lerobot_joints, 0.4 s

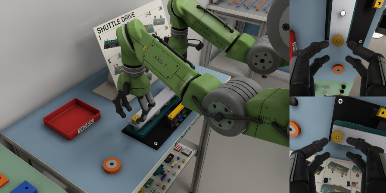R joints -2 -10 55 69 63 -151 -39, 489 -181 979, 0 0 -100, -24 97 0, 37, tips 18 -27 146, 18 26 146, -18 27 147, -18 -26 147. L joints -13 -25 84 45 48 -131 67, 469 110 979, 0 0 -100, -99 -13 0, 37, tips 19 27 146, 18 -26 147, -18 -26 147, -18 26 146. Torso joints 813. Base. Camera 75 637 1530, 45 -67 -59, -82 -57 2
{"right_j1.pos": -2.4, "right_j2.pos": -10.4, "right_j3.pos": 55.4, "right_j4.pos": 69.0, "right_j5.pos": 62.7, "right_j6.pos": -151.2, "right_j7.pos": -38.9, "right_grip.pos": 29, "right_thumb_x.pos": 18.4, "right_thumb_y.pos": -26.7, "right_thumb_z.pos": 146.3, "right_index_x.pos": 18.4, "right_index_y.pos": 26.2, "right_index_z.pos": 146.3, "right_middle_x.pos": -18.4, "right_middle_y.pos": 26.7, "right_middle_z.pos": 146.8, "right_ring_x.pos": -18.4, "right_ring_y.pos": -25.9, "right_ring_z.pos": 147.0, "left_j1.pos": -12.6, "left_j2.pos": -25.2, "left_j3.pos": 84.2, "left_j4.pos": 45.3, "left_j5.pos": 47.6, "left_j6.pos": -130.9, "left_j7.pos": 67.5, "left_grip.pos": 29, "left_thumb_x.pos": 18.7, "left_thumb_y.pos": 26.6, "left_thumb_z.pos": 146.3, "left_index_x.pos": 18.4, "left_index_y.pos": -26.2, "left_index_z.pos": 146.9, "left_middle_x.pos": -18.4, "left_middle_y.pos": -26.1, "left_middle_z.pos": 146.7, "left_ring_x.pos": -18.4, "left_ring_y.pos": 26.3, "left_ring_z.pos": 146.4, "t1.pos": 813.3, "forward.pos": 0.0, "left.pos": 0.0, "turn_left.pos": 0.0}

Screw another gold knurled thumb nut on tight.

{"right_j1.pos": -4.0, "right_j2.pos": -13.2, "right_j3.pos": 57.4, "right_j4.pos": 69.4, "right_j5.pos": 62.1, "right_j6.pos": -150.4, "right_j7.pos": -88.5, "right_grip.pos": 29, "right_thumb_x.pos": 18.4, "right_thumb_y.pos": -26.6, "right_thumb_z.pos": 146.3, "right_index_x.pos": 18.4, "right_index_y.pos": 26.1, "right_index_z.pos": 146.4, "right_middle_x.pos": -18.4, "right_middle_y.pos": 26.8, "right_middle_z.pos": 146.8, "right_ring_x.pos": -18.4, "right_ring_y.pos": -26.0, "right_ring_z.pos": 146.9, "left_j1.pos": -14.1, "left_j2.pos": -27.3, "left_j3.pos": 83.1, "left_j4.pos": 49.2, "left_j5.pos": 49.0, "left_j6.pos": -132.7, "left_j7.pos": 121.8, "left_grip.pos": 29, "left_thumb_x.pos": 18.7, "left_thumb_y.pos": 26.5, "left_thumb_z.pos": 146.2, "left_index_x.pos": 18.4, "left_index_y.pos": -26.1, "left_index_z.pos": 147.0, "left_middle_x.pos": -18.4, "left_middle_y.pos": -25.9, "left_middle_z.pos": 146.7, "left_ring_x.pos": -18.4, "left_ring_y.pos": 26.4, "left_ring_z.pos": 146.4, "t1.pos": 814.5, "forward.pos": 0.1, "left.pos": 0.0, "turn_left.pos": 0.0}
